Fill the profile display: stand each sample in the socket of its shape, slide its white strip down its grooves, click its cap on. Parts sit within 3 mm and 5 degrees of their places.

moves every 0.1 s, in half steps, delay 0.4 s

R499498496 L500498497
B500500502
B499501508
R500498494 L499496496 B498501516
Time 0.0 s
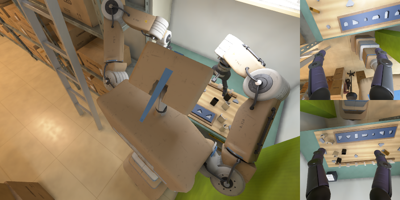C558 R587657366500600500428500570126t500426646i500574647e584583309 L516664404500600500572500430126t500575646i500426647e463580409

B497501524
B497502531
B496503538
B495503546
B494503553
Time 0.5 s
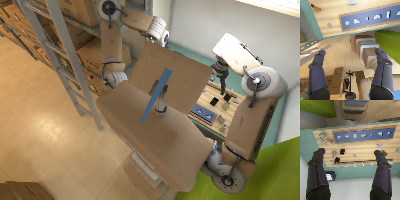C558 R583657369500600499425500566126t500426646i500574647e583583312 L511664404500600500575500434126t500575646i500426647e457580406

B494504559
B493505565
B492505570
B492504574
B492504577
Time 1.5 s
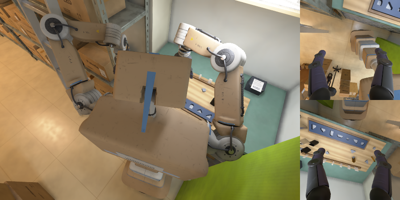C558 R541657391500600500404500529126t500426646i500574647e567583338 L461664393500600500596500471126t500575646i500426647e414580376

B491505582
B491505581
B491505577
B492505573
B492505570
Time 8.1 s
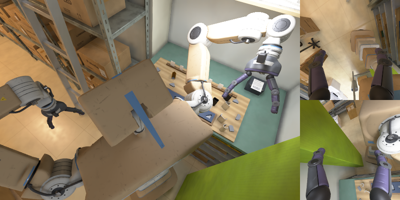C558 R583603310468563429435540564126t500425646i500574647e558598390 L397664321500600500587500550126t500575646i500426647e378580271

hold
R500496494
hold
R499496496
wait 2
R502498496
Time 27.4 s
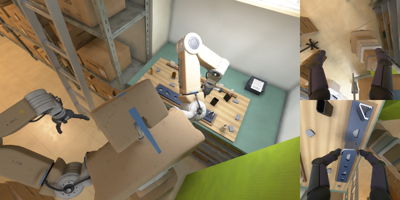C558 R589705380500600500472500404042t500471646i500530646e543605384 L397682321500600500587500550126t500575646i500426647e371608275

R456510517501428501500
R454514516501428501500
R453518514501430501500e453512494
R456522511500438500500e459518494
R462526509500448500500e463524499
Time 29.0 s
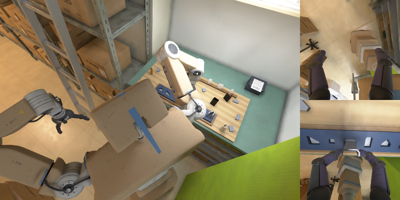C558 R566718389499600500581500442042t500471646i500530646e523616385 L397682321500600500587500550126t500575646i500426647e371608275

R500502497
R500506497
R500506497501500499500
R500506497
R500506497501500499500
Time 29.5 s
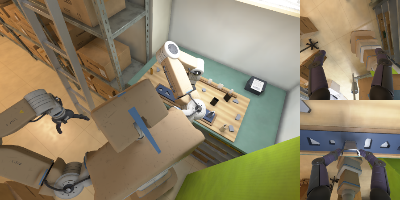C558 R566718390500600500582500442042t500471646i500530646e523617385 L397682321500600500587500550126t500575646i500426647e371608275

R500508497501500499500
R500508497501500499500
R502506496501500499500
R502506496
R500506497501500499500
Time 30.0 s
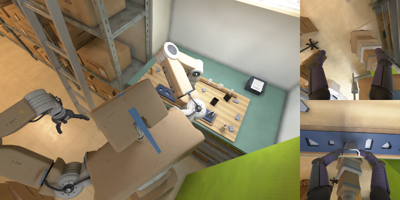C558 R566721390501600501582500442042t500471646i500530646e522619386 L397682321500600500587500550126t500575646i500426647e371608275

R500508497
R500506497501500499500
hold
R500500497
hold
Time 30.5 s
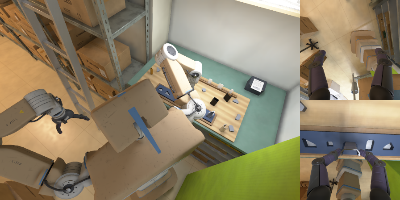C558 R566723389502600502582500442042t500471646i500530646e522621386 L397682321500600500587500550126t500575646i500426647e371608275

hold
Rt500507499i500489498
R500498497t500499500i500499500
Rt500498500i500502500
R501498499t500496500i500504500
R501496499t500493500i500507500
R500490497t500493500i500507500
R500474497i500504500
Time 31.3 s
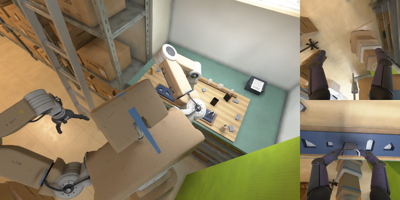C558 R566724389503600503582499442044t500470646i500531647e521622386 L397682321500600500587500550126t500575646i500426647e371608275

R503456497t500496500i500504500
R504430499i500502500
R510412499e498430458
R540418501
R571438505
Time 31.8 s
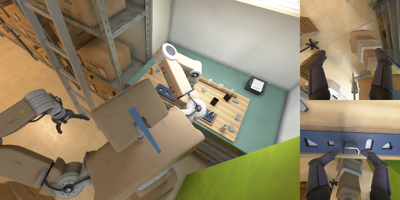C558 R566719389503600503582499442060t500461646i500538647e521618384 L397682321500600500587500550126t500575646i500426647e371608275

R596466509
R606492510
R609510510499500501500
R606518510
R604520509500502500500
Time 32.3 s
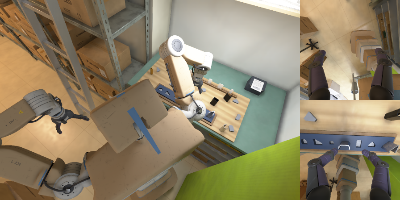C558 R576702390502600503582500442063t500460646i500540647e526605379 L397682321500600500587500550126t500575646i500426647e371608275

R603522507e599524509
R604524509e599526500
R603524510e596530494
R602522509501502499500
R602522509
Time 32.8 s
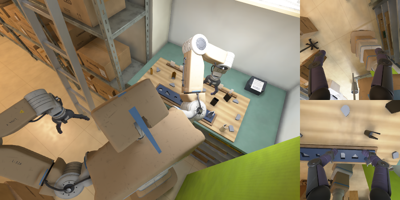C558 R608706394500600501581500442063t500460646i500540647e560610387 L398682321500600500587500550126t500575646i500426647e371608275

R600522510501500499500
R597522510501500499500
R587518508
R576516508501502499500
R554510507
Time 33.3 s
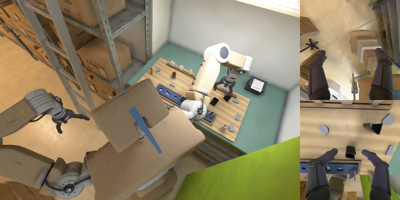C558 R633713397500600500581500441063t500460646i500540647e582617384 L398682321500600500587500550126t500575646i500426647e371608275

R535504505
R517500501
hold
hold
hold
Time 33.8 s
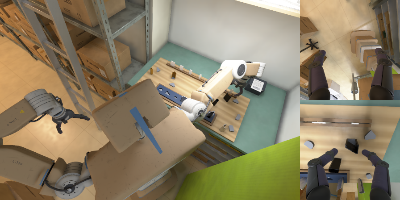C558 R653718399499600500581500441063t500460646i500540647e604630372 L398682321500600500587500550126t500575646i500426647e371608275

R500508500
R500520500
R500526497
R497524497t500506500i500494500
R497516497t500512500i500488500
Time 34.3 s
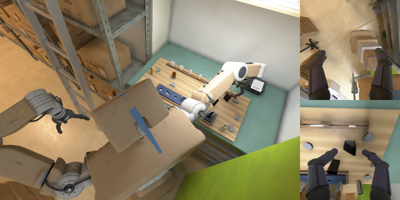C558 R654719399500600500580500441063t500460646i500540647e606632370 L398682321500600500587500550126t500575646i500426647e371608275

R499508496t500512500i500488500
R500502497500498500500t500512500i500488500
Rt500507499i500490498
Rt500516495i500477492
Rt500520492i500470488
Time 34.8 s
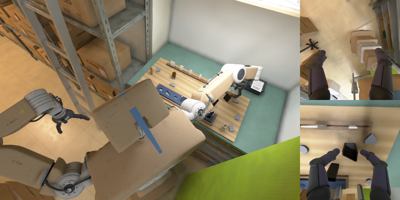C558 R654725399500600500580500441048t500468646i500533647e607636371 L398682321500600500587500550126t500575646i500426647e371608275

Rt500519493i500473489
Ri500472490
R497492497
R496474496
R490454498t500518494
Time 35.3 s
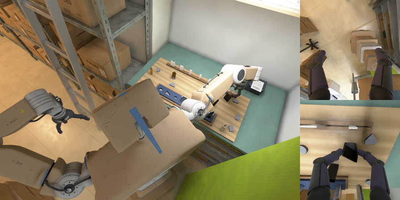C558 R654726399500600500581500441033t500475645i500526646e607637371 L398682321500600500587500550126t500575646i500426647e371608275

R472434499500506500500i500473490
R450420500500514500500
R425426502500532500500
R408442504499552501500e411420531
R399460504499564501500
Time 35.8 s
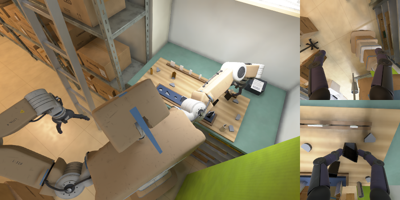C558 R653720400500600500581500441033t500475645i500526646e605633371 L398682321500600500587500550126t500575646i500426647e371608275

R401474503499570501500
R405486504499572501500
R411492504497572503500
R412494503500572503500
R418496503500570503500
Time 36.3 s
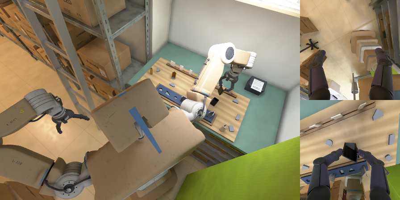C558 R629704401501600501543500410033t500475645i500526646e580610380 L397682321500600500587500550126t500575646i500426647e371608275

R419500502499572501500
R422502502499572501500e455476490
R423502503499570501500e461478487
R425504505499570501500
R426504503500572500500
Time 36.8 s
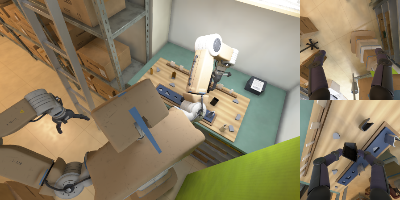C558 R606704403501600500477500403033t500475645i500526646e563601380 L398682321500600500587500550126t500575646i500426647e371608275

R423504503500572500500
R421504503501572501500
R423506503501572501500
R421506503499572501500e469492491
R418506503499572501500e466494490
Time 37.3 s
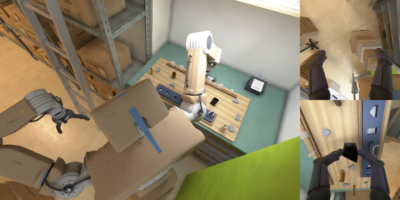C558 R587706405501600499426500433033t500475645i500526646e554597378 L398682321500600500587500550126t500575646i500426647e371608275

R414506504501572501500e444506495
R411508504501572501500e419520499
R406508506501570501500e410528497
R404510506500566503500e410534494
R414518504500556503500e421540495
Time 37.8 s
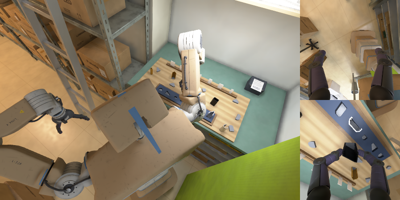C558 R565708406500600499400500494033t500475645i500526646e544595375 L398682321500600500587500550126t500575646i500426647e371608275

R433528502499544501500e439542500
R459530500501526501500e459540506
R480526499501512501500e476532509
R494514500 L503498497
hold
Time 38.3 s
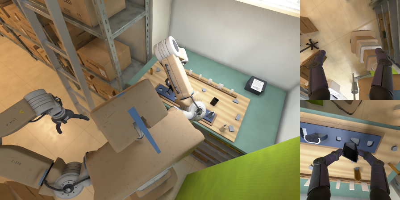C558 R541713408500600499414501550033t500475645i500526646e520602373 L397682321500600500587500550126t500575646i500426647e371608275

R501498499
hold
hold
hold
R504498499
hold
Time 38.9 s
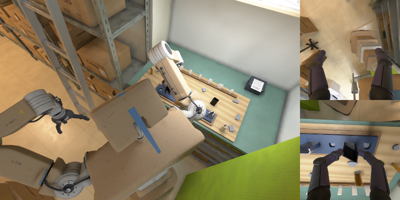C558 R536718408500600500419500558033t500475645i500526646e514609374 L397682321500600500587500550126t500575646i500426647e371608274

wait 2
R501500499
R504504499500498500500
R504506499
R503506500
R501508499503500500500
R502508496
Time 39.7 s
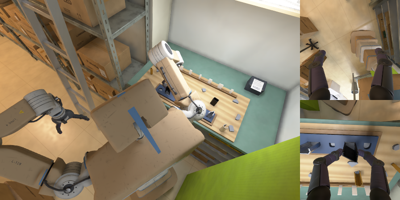C558 R537718408500600500418500558033t500475645i500526646e514609375 L397682321500600500587500550126t500575646i500426647e371608275

R500508494501500499500
R500508497503500497500
R500508497t500517495i500474491
R500508497503500500500
R500508497
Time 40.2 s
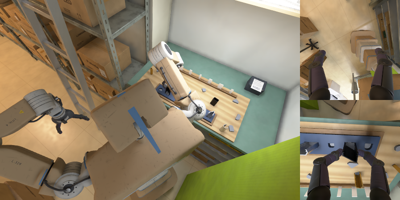C558 R537721408500600501418499557033t500475645i500526646e514611376 L397682321500600500587500550126t500575646i500426647e371608275

R502508496501500499500
R500506497t500516494i500475491
Rt500516495i500476492
hold
hold
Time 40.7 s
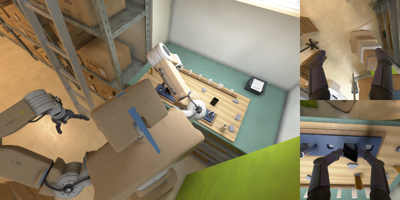C558 R537724408501600503418499557034t500475646i500526646e512613376 L397682321500600500587500550126t500575646i500426647e371608275

Rt500508498i500487497
R503500497t500499500i500499500
Rt500498500i500502500
R503498497t500496500i500504500
R503496497t500493500i500507500
R501490499t500493500i500507500
R501474499t500496500i500504500
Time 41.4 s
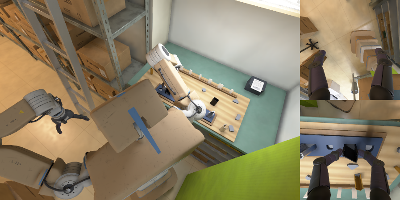C558 R536724408502600503418500557037t500473646i500527647e511613376 L397682321500600500587500550126t500575646i500426647e371608275

R503456497t500500501i500499500
R503428497t500501500i500498500
R511410498501498501500
R541416489500494500500
R573440481500488500500
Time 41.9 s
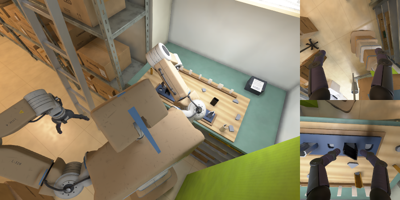C558 R537719408502600503418500557050t500466646i500534646e512610374 L397682321500600500587500550126t500575646i500426647e371608275

R595468479499476501500e553474513
R604494476497464500500e563490532
R605510475499454499500
R607518474499448499500
R607520474499444499500
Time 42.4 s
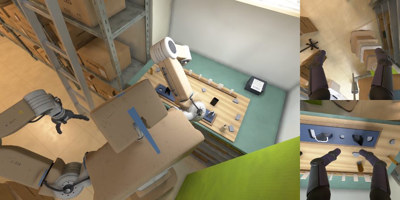C558 R547702405501600504414499551048t500467646i500532647e516599367 L397682321500600500587500550126t500575646i500426647e371608275

R604522474499442499500
R603524475499440499500
R603524472497440497500
R601522473500442497500
R600522475500444497500
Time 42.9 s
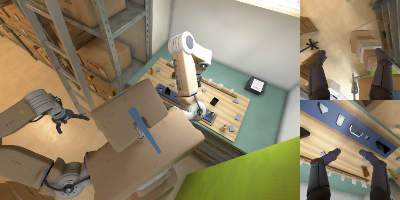C558 R576706399499600502400499508048t500467646i500532647e536599378 L397682321500600500587500550126t500575646i500426647e371608275

R601522473500446497500
R597522475500452497500
R586518477500460497500
R574514480500470497500
R551510485501482499500e546516490
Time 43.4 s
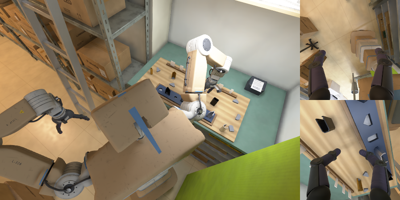C558 R604713393499600500411499455048t500467646i500532647e559608386 L398682321500600500587500550126t500575646i500426647e371608275

R536506488501488499500
R517500492
R504498496
hold
hold
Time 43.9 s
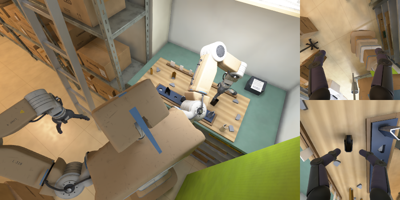C558 R624718388499600500428499431048t500467646i500532647e578616385 L398682321500600500587500550126t500575646i500426647e371608275

hold
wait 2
R497496497
hold
hold
R499496496
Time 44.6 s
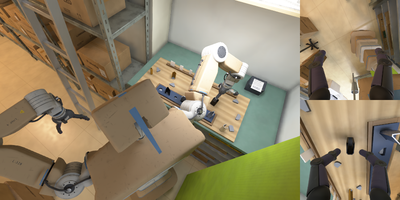C558 R625718387500600500429500430048t500467646i500532647e579617385 L398682321500600500587500550126t500575646i500426647e371608275

hold
R500504497
R500516497
R500524497
R499526499
R497522497t500512500i500488500
R497512497
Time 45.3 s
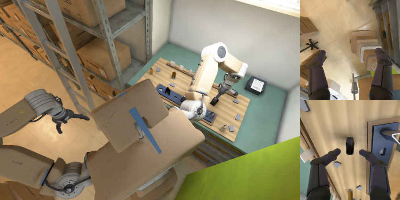C558 R625720387500600500428500430048t500467646i500532647e580618385 L398682321500600500587500550126t500575646i500426647e371608275

R499504499501498499500t500512500i500488500
R500500497t500503499i500496499
R500498497500500500500t500511496i500484494
Rt500503499i500496499
Rt500511497i500484495
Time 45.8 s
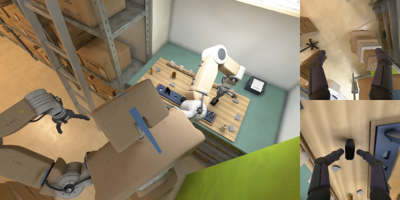C558 R625726387500600500429500430026t500479646i500521647e581621386 L398682321500600500587500550126t500575646i500426647e371608275

Rt500520492i500472487
Rt500524488i500465481
R497486497t500522490i500468484
R493470496t500520491i500470485
R478454494500512500500t500519492i500471486
R455444490500532500500t500518492i500472487
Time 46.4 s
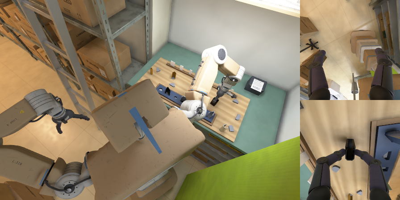C558 R625726387500600500429500430018t500482645i500517646e581622386 L398682321500600500587500550126t500575646i500426647e371608275

R438450487500550500500i500473487
R431464485500562500500i500473488
R434478485499568501500t500517493i500474488
R435488487500570503500
R437492485499568501500
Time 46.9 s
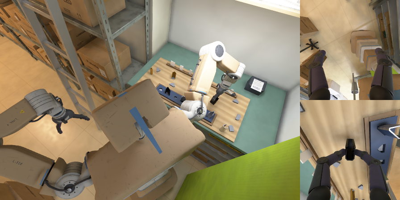C558 R620718387500600500422500438017t500483645i500517646e575615386 L398682321500600500587500550126t500575646i500426647e371608275

R438494487499566501500
R435496487500566500500i500475489e454480491
R431498485501568501500
R434502485500560503500
R440512485499552501500t500516493
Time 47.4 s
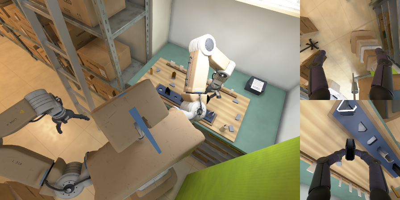C558 R602712383500600500400500495017t500483645i500517646e560606384 L398682321500600500587500550126t500575646i500426647e371608275

R455518490499536501500
R472524493500520500500
R489518497
R497506497
R500500497
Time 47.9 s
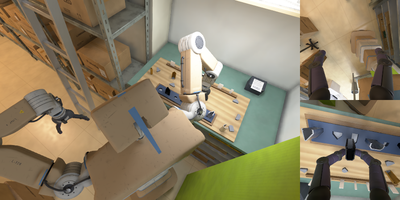C558 R583714380501600500415501553018t500483645i500517646e545604384 L397682321500600500587500550126t500575646i500426647e371608275

hold
hold
hold
R500502500
R500506500
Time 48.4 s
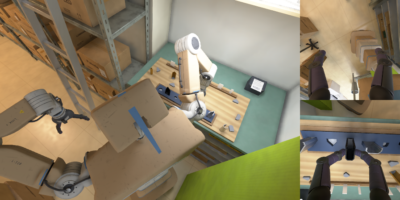C558 R581718380501600500418501558018t500483645i500517646e545606385 L397682321500600500587500550126t500575646i500426647e371608275

R501506499
R501506499
R500508497
R500508497
R500508497
R500508497
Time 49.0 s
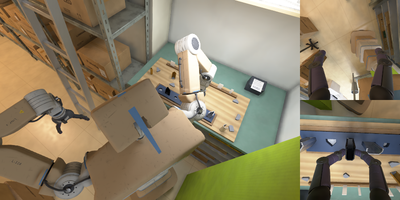C558 R581719380501600500418501558018t500483645i500517646e545608386 L397682321500600500587500550126t500575646i500426647e371608275

R500508497
R500506497
R500506497
R500506497
hold
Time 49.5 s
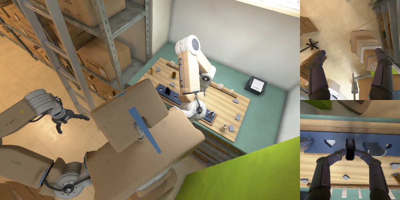C558 R581722380501600500418501558018t500483645i500517646e546610388 L397682321500600500587500550126t500575646i500426647e371608275

hold
hold
Rt500509497i500487495
R500498497t500500501i500499500
Rt500498500i500502500
